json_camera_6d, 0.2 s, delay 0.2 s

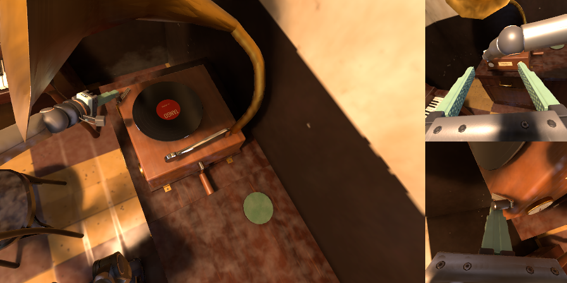R -348 -169 718, 33 -50 80, -37 71 60, 0. L -587 149 228, 61 -51 61, 66 75 -2, 80. Camera 819, 12 -38 -92
{"right": {"position": [-0.348, -0.169, 0.718], "rotation": [0.870, 0.491, -0.047, -0.370, 0.713, 0.596], "gripper": 0.000}, "left": {"position": [-0.587, 0.149, 0.228], "rotation": [0.446, -0.413, -0.794, 0.658, 0.752, -0.022], "gripper": 0.080}}

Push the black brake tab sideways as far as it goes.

{"right": {"position": [-0.346, -0.168, 0.718], "rotation": [0.871, 0.488, -0.045, -0.369, 0.713, 0.596], "gripper": 0.000}, "left": {"position": [-0.585, 0.150, 0.228], "rotation": [0.448, -0.412, -0.793, 0.658, 0.753, -0.020], "gripper": 0.080}}
